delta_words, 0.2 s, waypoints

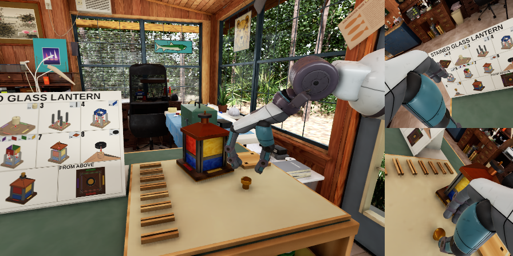R 146 228 488, 0 100 0, -81 0 58, 39, tips 21 28 153, 33 88 155, 9 88 154. L -364 -37 259, 0 100 0, 57 0 -82, 119, tips 22 14 152, 30 -130 154, 6 -130 154. Base. Camera 311, 0 26 97, 100 0 0

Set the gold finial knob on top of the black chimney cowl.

R down 4 tipaway 0 open 1t500500500i500500500m500500500 L right 0 B500500500
